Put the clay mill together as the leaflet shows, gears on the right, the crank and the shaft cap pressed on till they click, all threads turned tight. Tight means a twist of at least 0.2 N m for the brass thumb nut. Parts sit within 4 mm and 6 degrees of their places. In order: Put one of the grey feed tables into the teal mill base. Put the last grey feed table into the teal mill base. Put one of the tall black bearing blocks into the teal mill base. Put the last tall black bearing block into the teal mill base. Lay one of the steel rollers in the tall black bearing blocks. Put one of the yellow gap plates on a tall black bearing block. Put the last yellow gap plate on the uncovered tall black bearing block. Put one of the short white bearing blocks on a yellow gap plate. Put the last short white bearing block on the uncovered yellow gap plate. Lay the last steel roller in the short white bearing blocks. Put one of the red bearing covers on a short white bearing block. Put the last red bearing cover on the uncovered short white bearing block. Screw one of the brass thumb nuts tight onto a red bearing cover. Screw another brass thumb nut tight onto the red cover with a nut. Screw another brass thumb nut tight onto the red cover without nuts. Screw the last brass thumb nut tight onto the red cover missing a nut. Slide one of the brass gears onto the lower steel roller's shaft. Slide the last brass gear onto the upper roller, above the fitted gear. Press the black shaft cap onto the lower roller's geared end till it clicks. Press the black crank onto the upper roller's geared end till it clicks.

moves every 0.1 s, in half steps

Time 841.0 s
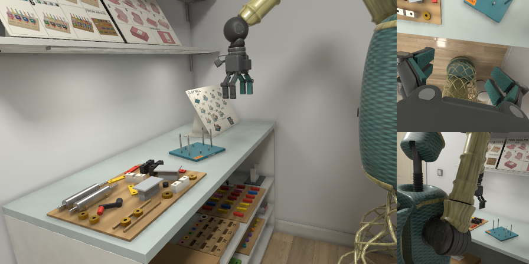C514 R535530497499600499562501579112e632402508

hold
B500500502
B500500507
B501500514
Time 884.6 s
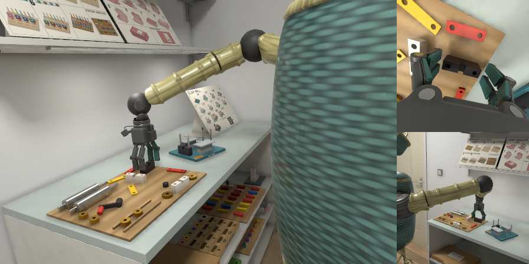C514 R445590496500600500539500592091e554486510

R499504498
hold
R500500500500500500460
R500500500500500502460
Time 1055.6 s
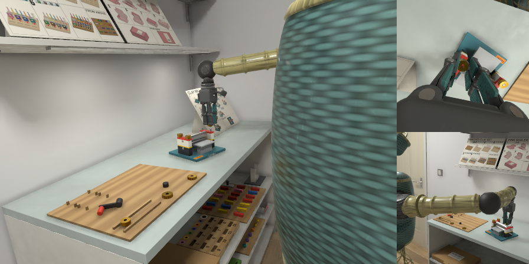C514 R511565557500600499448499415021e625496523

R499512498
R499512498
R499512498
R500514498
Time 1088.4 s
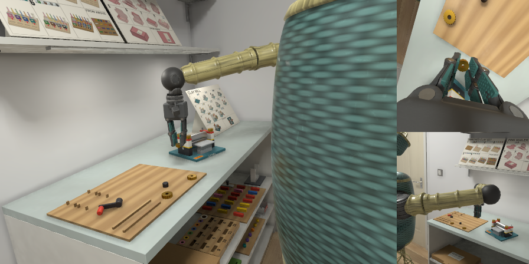C514 R479568500500600499401500517021e593493523

R532482598500452500500e554506507
R532482598500452500500e548506505
R532480600502454499500e544508504
R534480600502454499500e538506503
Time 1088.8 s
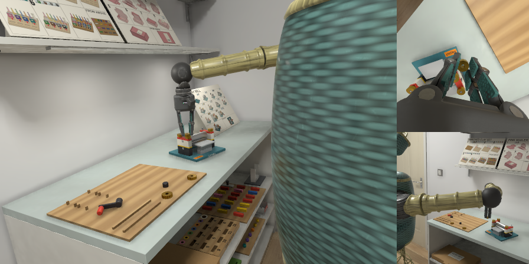C514 R486564521500600499402500482021e604495524

R532482598502452500500e534508502
R532480598502452500500e531504501
R532480598502452500500e527502500
R532480598502454500500e520504501
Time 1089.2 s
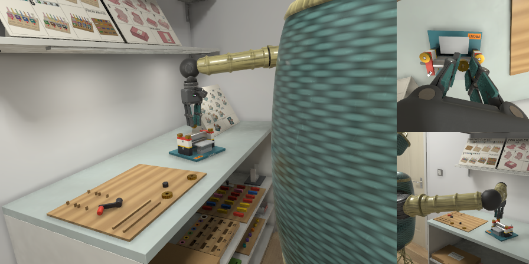C514 R494560543500600499414499449021e611496524

R531482596502454500500e518504500
R530482591502456500500e512506501
R528486583502460499500
R522498565502468499500
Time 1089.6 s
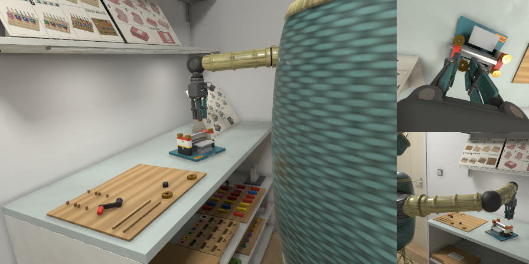C514 R500558562500600499434500425021e614497524

R514512546502478500500
R507528524500488500500
R500534508500494500500
R498524500
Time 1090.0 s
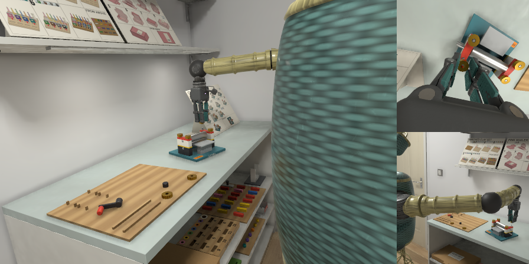C514 R502564567500600499441500419021e613499525

hold
hold
hold
hold
R499500498
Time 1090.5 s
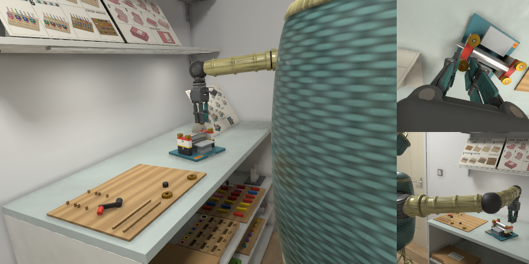C514 R502564567500600500441500420021e613499525

R499498496
hold
hold
hold
R500504498e500510502
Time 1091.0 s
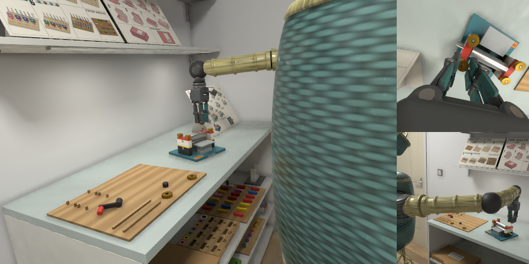C514 R502564566500600500441500420021e613499525

R500510498
R500512500
R500512500
R499512498
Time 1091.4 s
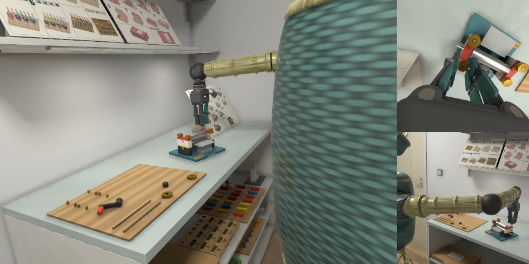C514 R502566566500600499441500420021e614501525

R499514498
R500516500
R500518498
R498510500
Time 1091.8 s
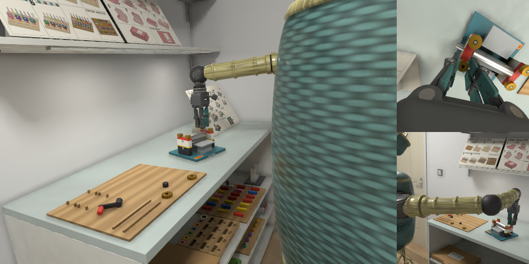C514 R502570566500600500441500420021e614502525

R499502498
hold
hold
hold
hold
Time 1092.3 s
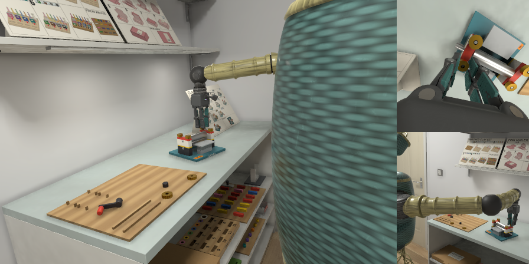C514 R502570566500600500441500420021e613502525

R499502498500524500500
R499502498500564500500e500500500
R499502498500592500500
R499502498500602500500e500498500
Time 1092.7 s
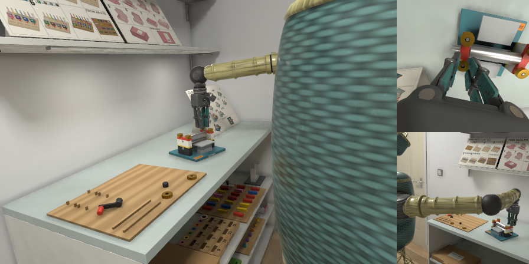C514 R502570566500600500414500449021e613501525

R499502498500602500500
R499502498500600500500e498494500
R499502498500602500500e500500500
R499500498498602500500
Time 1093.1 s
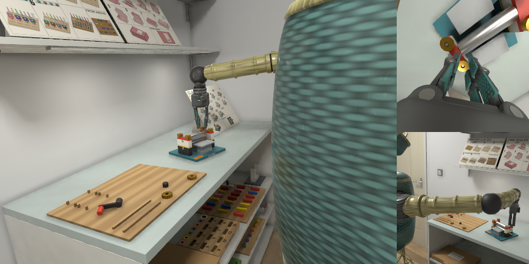C514 R502570566500600500402500522021e613500525

R499500498498602500500e500492498
R499500498500602500500
R499500498500602500500e498494500
R499500498500602500500
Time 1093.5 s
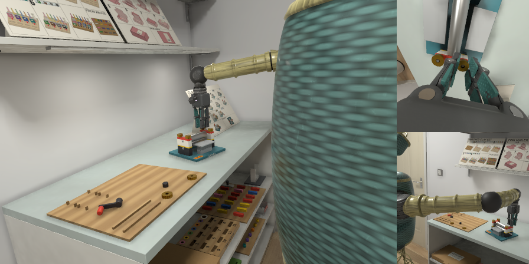C514 R502570566500600500445500583021e613498524

R499500498500602500500e498496500
R499500498500600500500
R499500498500600502500e502492499
R499500498500602502500
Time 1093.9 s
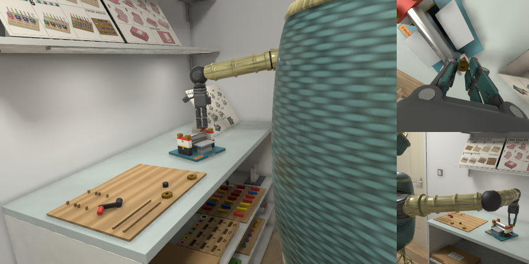C514 R502570566500600500517500599021e613496524

R499500498500602500500e498496500
R499500498500602500500
R499500498500600502500
R499500498500600502500e500490498
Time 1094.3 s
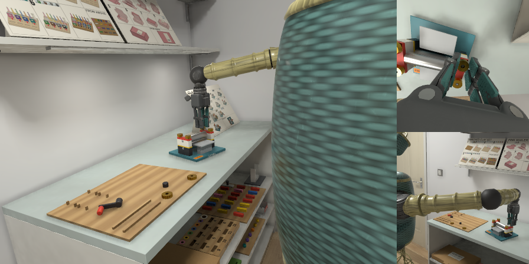C514 R502570566500600501580500560021e612494524

R499500498500602502500
R499500498498602501500e498496500
R499500498498602501500
R499500498500602502500e500492498
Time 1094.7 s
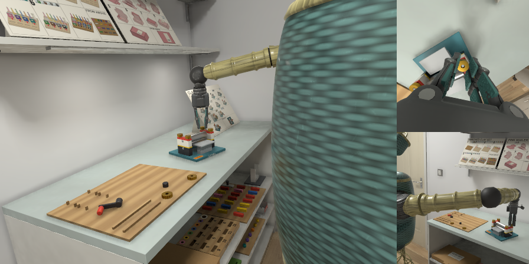C514 R502570566500600500599500488021e612492523

R499500498500602500500
R499500498500602502500e499488498
R500500498500604502500e502492499
R499500498500606500500
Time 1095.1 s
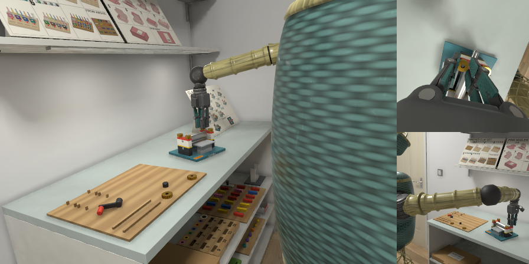C514 R502570566500600500563500423021e611489523

R499500498500606500500e495486497
R500500498500604500510e499492498
R500500498500570500509
R500500498500528500500
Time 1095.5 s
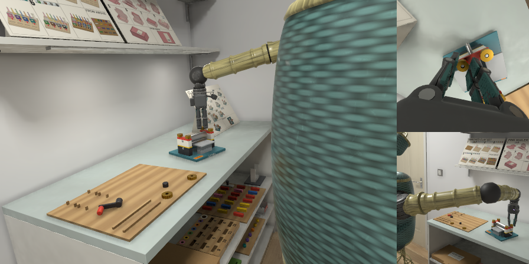C514 R502570566501600500500500400031e610487522

hold
R502498500500500500500
hold
hold
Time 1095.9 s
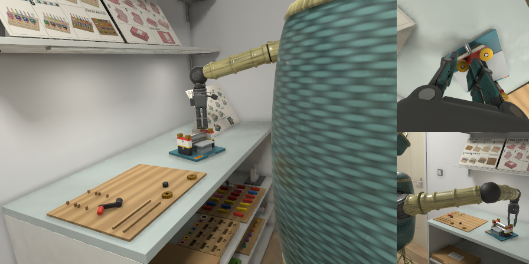C514 R502570566501600500498500400031e610487522

hold
R498498500500458500500
R498500500500416500500e505514503
R499500498500400500500
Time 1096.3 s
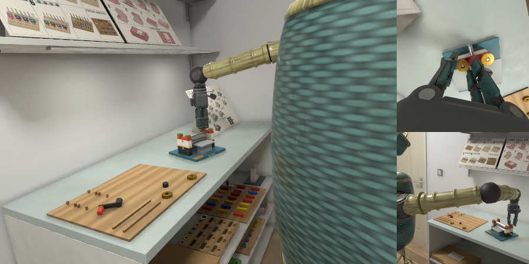C514 R502570566501600500528500404031e610488522

R500502498500398500500e507518504
R496498499500398500500
R498500500500398500500e503514503
R499500498500398500500
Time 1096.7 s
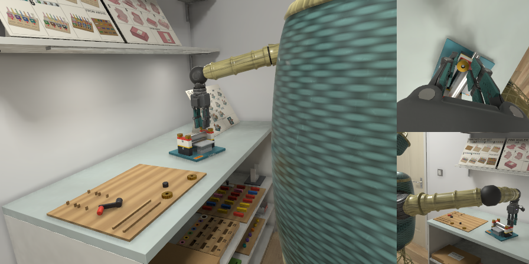C514 R502570566500600500587500450031e611491523

R500502498500398500500e503514503
R499498498500398500500
R498498500500400500500e503516503
R498498500502400500500
